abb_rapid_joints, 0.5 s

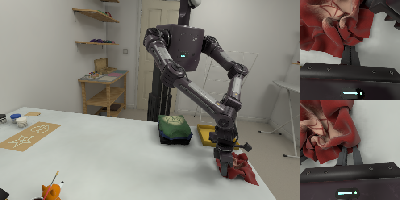R joints 59 11 -90 40 -53 -11 69, 583 -96 15, 13 12 -98, 70 -72 1, 13. L joints 60 9 -102 64 -49 -25 112, 495 -10 15, 21 -10 -97, -43 -90 0, 2. Torso joints 827. Base. Camera 871 -714 548, -80 50 -34, 51 86 7
T_ROB_R: MoveAbsJ [59.4,11.3,-89.9,40.5,-52.8,-11.5,69.2], vmax, fine, tool0;
T_ROB_R: g_MoveTo 13.4;
T_ROB_L: MoveAbsJ [59.8,9.3,-101.6,63.9,-48.6,-25.4,112.3], vmax, fine, tool0;
T_ROB_L: g_MoveTo 2.0;
Set_torso [826.5];
Set_base [0.0,0.0,0.0];

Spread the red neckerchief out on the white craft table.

T_ROB_R: MoveAbsJ [59.0,11.6,-89.8,41.5,-52.6,-12.0,69.5], vmax, fine, tool0;
T_ROB_R: g_MoveTo 7.7;
T_ROB_L: MoveAbsJ [59.6,9.2,-101.7,63.6,-48.6,-25.2,112.2], vmax, fine, tool0;
T_ROB_L: g_MoveTo 4.3;
Set_base [-0.3,0.0,0.0];
